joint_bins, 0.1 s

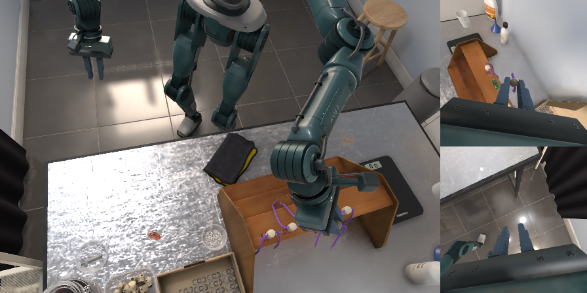R joints 82 48 -109 111 -120 58 40, 458 -176 149, 29 10 -95, 55 -83 8, 20. L joints 87 44 -81 45 43 -97 94, 570 581 341, -8 65 -76, 99 13 0, 16. Torso joints 468. Camera 817 407 883, -43 -16 -89, -51 85 10

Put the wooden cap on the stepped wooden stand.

128 128 128 128 128 128 128 47 122 125 127 125 125 132 133 0 128
